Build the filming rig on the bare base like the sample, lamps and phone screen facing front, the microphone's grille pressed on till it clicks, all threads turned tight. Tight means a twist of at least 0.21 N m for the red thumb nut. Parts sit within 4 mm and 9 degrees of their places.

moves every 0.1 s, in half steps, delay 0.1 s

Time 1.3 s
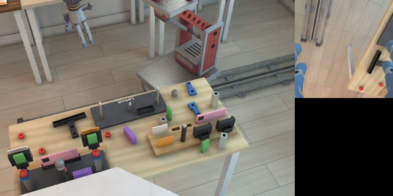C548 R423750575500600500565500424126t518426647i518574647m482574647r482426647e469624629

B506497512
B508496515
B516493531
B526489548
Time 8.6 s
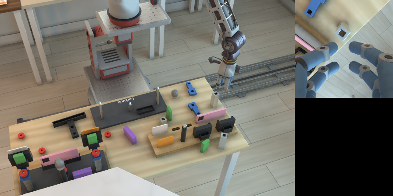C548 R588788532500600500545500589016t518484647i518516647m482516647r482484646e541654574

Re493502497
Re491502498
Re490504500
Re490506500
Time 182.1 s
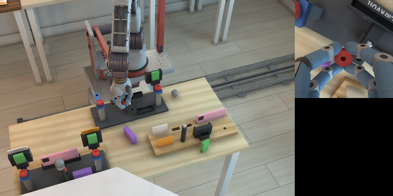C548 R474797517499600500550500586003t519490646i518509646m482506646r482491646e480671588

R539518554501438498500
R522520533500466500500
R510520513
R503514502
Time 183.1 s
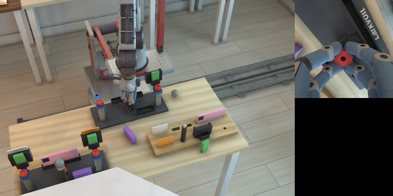C548 R480801525500600500523500597003t519490646i518509646m482506646r482491646e481670591

R504506501
R502508501
R500510500
R500510500
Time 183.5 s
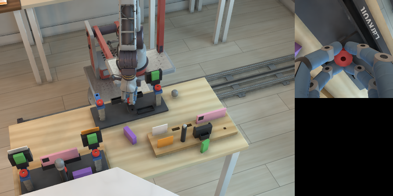C548 R480803525500600500523500597003t519490646i518509646m482506646r482491646e481670589

R500510500
R500510500
R500510500
R502508501
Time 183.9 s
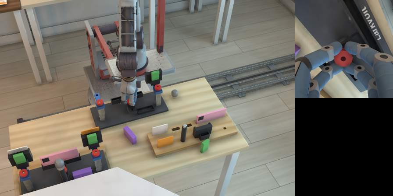C548 R480805525500600500523500597003t519490646i518509646m482506646r482491646e481671588

R500506500
R500504500i500493498m500494498r500506498
Ri500493497m500494497r500507497
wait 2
R501502498501546498500t499506497i500490496m500491496r500509496
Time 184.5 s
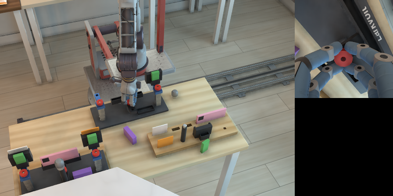C548 R480806525499600500523500597003t519490646i518509646m482506645r482491646e481671587

R501502498501592498500r500510496
R501502498501618498500t500507497m500490496
R500500500500622500500i500490496
R500500500500622500500
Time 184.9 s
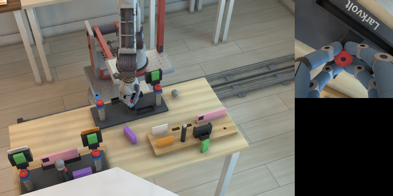C548 R480806525500600501567499574002t519491646i518509646m482506645r482492645e481671586

R502502501500620500500
R502502501500620500500
R502500501500620500500
R502500501500622500500
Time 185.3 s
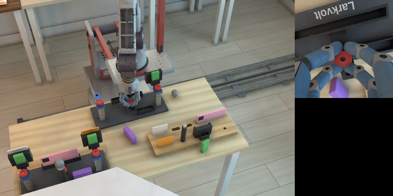C548 R480806524500600500599500490001t519491646i518508645m482506646r482491646e481671586

R502500501500622500500
R502502501502620501500
R502500501502620501500
R502500501500620500500
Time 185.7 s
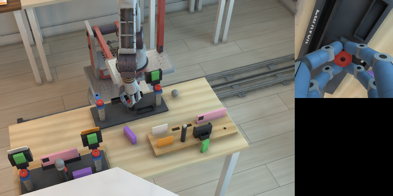C548 R480806524500600501559501419000t519491646i518507645m482506646r482491646e481671586

R502500501500622500500
R503500502500622500500
R503500502500620500500
R503500502500620500500
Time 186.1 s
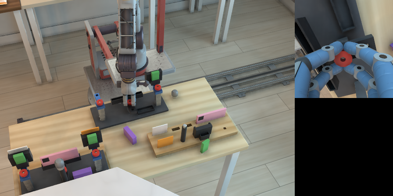C548 R480806524500600501480501402000t519492645i518508646m482506646r482491646e481671586

R503500500500620500500
R503500500500622500500
R503500500500622500500
R503500500500622500500
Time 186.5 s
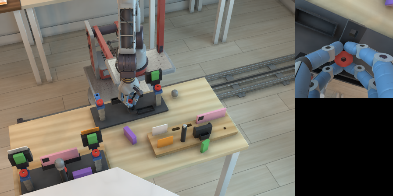C548 R480806525500600501414501449000t519492645i518508646m482507646r482492646e481671586

R504500498500620500500
R504500498499620502500
R503500500499620502500
R503500500500620500500
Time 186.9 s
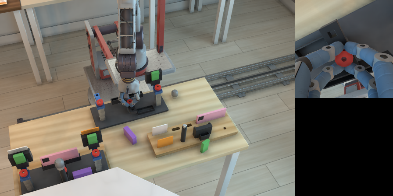C548 R480806525500600501404500530000t519493645i518509646m482507646r482493646e481671586

R501500498500622500500
R501500498500622500500
R501500498500612500500
R503500500500574500500
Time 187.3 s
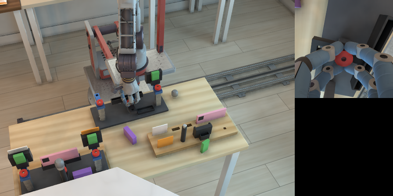C548 R480806525501600501458500591000t520493645i518509646m482507646r482493646e481671586

R501500498500532500500
hold
hold
R501498498499496502500
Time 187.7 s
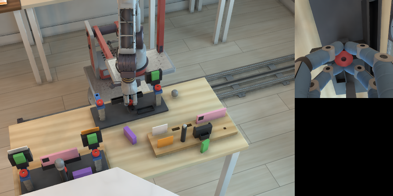C548 R480806525501600501480499598000t520493645i518509646m482507646r482493646e481671586

R501496498499494502500t499501499i500494497m500495497r500504497
R501496498500492500500t499495501i500502500m500504500r500497500
R501498498500492500500t499491502i500507501m500510501r500492501
R501498498500490500500t499492501i500508501m500510501r500491501
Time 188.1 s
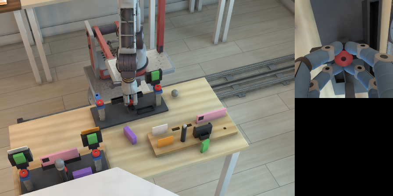C548 R480806525500600501477499597005t519490646i518511646m482509646r482490646e481671586

R501498498500482500500t499493501i500507501m500509501r500492501
R500500500500446500500t500498500i500504500m500504500r500497500
R500500500500404500500i500501500m500501500
R500500500500378500500m500499500
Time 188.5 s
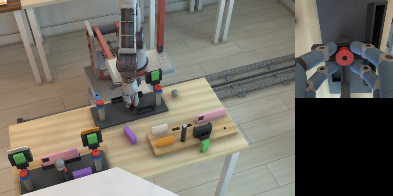C548 R480805524500600501461499592020t518482647i518518647m482518647r482482647e481671586

R500500500500372500500t500501500i500499500
R500500500501372498500
R500500500501372498500
R501500498500372500500
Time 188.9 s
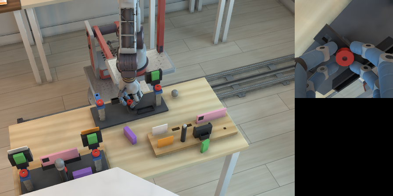C548 R480805524500600501402500520018t519483647i518517647m482517647r482483646e481671586

R500500500500372500500
R500500500500372500500
R500500500501372498500
R500500500501372498500
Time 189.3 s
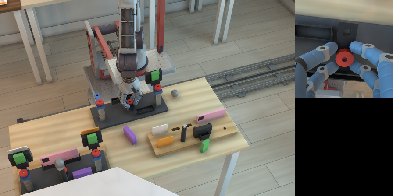C548 R480805524500600500416500445018t519483647i518517647m482517647r482483646e481671587

R500500500500372500500
R500500500500372500500
R502500501500372500500
R500500500501372498500
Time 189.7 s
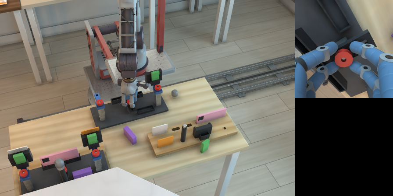C548 R480805524500600500489500401018t519483647i518517647m482517647r482483646e481671587

R500500500500372500500
R500500500500372500500
R502500501500372500500
R500500500500372500500
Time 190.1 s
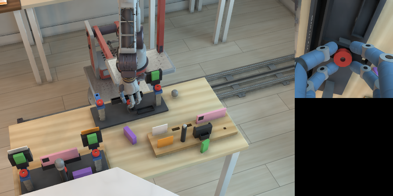C548 R480805525500600500578500437018t519483647i518517647m482517647r482483646e481671587

R500500500500372500500
R500500500502372501500
R500500500502372501500
R500500500500372500500
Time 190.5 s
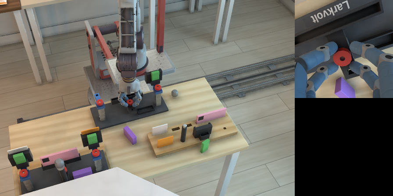C548 R480805525500600500600500510018t519483647i518517647m482517647r482483646e481671587

R499500502501372498500
R499500502500372500500
R498500499500380500500
R500500500500422500500
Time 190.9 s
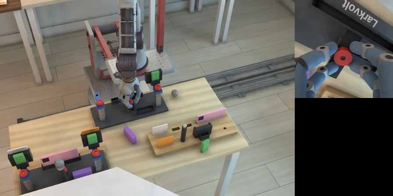C548 R480805525500600500556500583018t519483647i518517647m482517647r482483646e481671587

R500500500500468500500
R500500500500494500500
hold
hold
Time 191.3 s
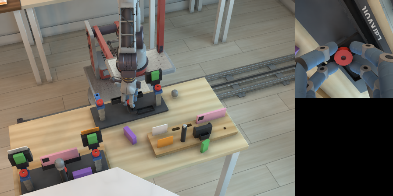C548 R480805525500600500523500597018t519483647i518517647m482517647r482483646e481671587

R500500500500504500500t500504500i500496500m500496500r500503500
R500500500500506500500t500506500i500494500m500494500r500505500
R500500500500508500500i500494500
R500500500500508500500t500501500i500494500m500494500r500505500
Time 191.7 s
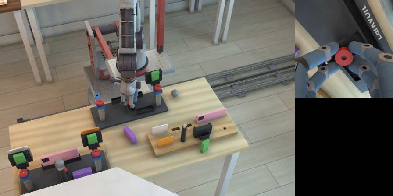C548 R480805525500600500526500597011t519487647i518514647m482513647r482486646e481671587

R500500500500508500500i500499499m500494499r500505500
R500500500500514500500m500494499r500505500
R500500500500552500500m500494499r500505500
R502500501500596500500t500503499i500497499m500498499r500501499
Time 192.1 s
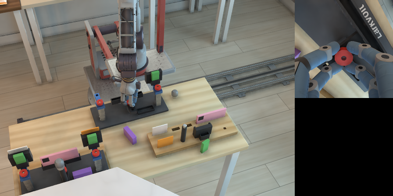C548 R480805525500600500535500594010t519487647i518513647m482508647r482491647e481671587

R502500501500622500500t500507497i500492497m500493496r500506497
R500500500500628500500t500510496i500487495m500488494r500511494
R500500500500630500500t500511495i500486494m500486493r500515493
R500500500500630500500
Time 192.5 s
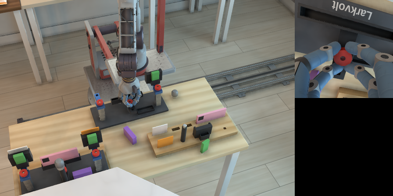C548 R480806525500600500593500538004t519489646i518509646m482506646r482492646e481671586

R500500500500628500500i500487494r500513494
R500500500500628500500m500487494
R502498501500628500500t499509496
R502498501500628500500
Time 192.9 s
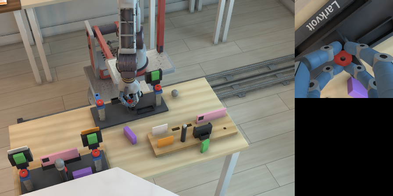C548 R480806524500600500593500462002t519490646i518508645m482506646r482493646e481671586

R502500501500628500500
R502500501500630500500
R502498501500630500500
R502498501500628500500
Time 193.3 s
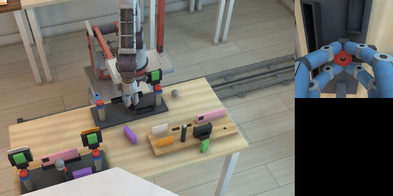C548 R480806524500600500518500402002t519490646i518508645m482506646r482493646e481671586

R503500500500628500500
R503500500500628500500
R503498500500630500500
R503498500499630502500
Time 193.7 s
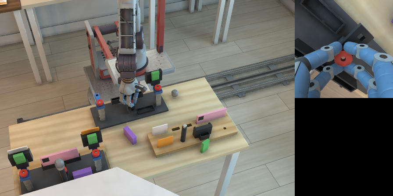C548 R480806525500600501435501424001t519490646i518508645m482506646r482493646e481671586

R504500498499628502500
R504500498497628500500
R504498498498628499500
R502498497498628499500
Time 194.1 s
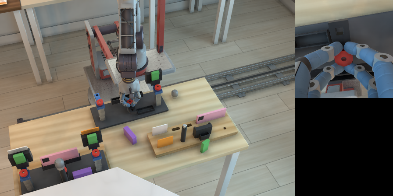C548 R480806525500600500400500503001t519491645i518508645m482507646r482494645e481671586

R501500498500628500500
R501500498499630502500
R501498498499630502500
R501498498499620502500
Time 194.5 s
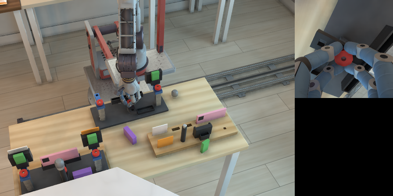C548 R480806525500600501439500579001t519491645i518508645m482507646r482494645e481671586

R501500498500578500500
R501500498500534500500
Rt499507497i500489495m500487494r500511495
Rt499508496i500487494m500486493r500512494
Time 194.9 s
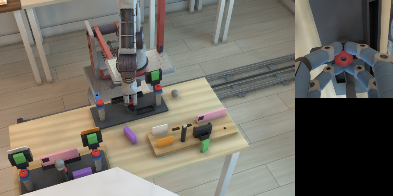C548 R480806525500600501481499598002t519491645i518508645m482507646r482494645e481671586

hold
R501498498498498499500t499507497i500489495m500488494r500510495
R501498498498494499500t499501499i500497498m500497498r500502498
R501498498500492500500t499495501i500505501m500507500r500493501
R501498498500492500500t499493501i500508501m500510501r500490501
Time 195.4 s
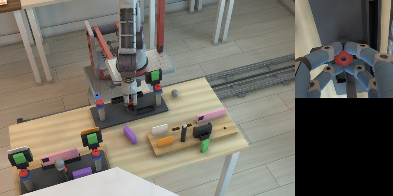C548 R480806525500600500479500598004t519490646i518510646m482508646r482493645e481671586

R501498498500492500500t500493501i500508501m500510501r500490501
R500500500500492500500i500507501m500507501
R500500500500466500500t500499500i500503500m500502500r500498500
R500500500500422500500i500499500
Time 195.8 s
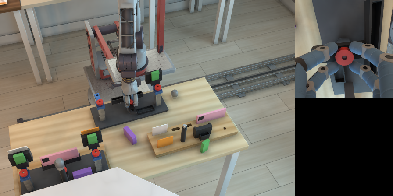C548 R480806524500600500475500597019t519483647i518518647m482517647r482483646e481671586

R500500500500388500500
R500500500500374500500
R500500500500372500500
R500500500500370500500
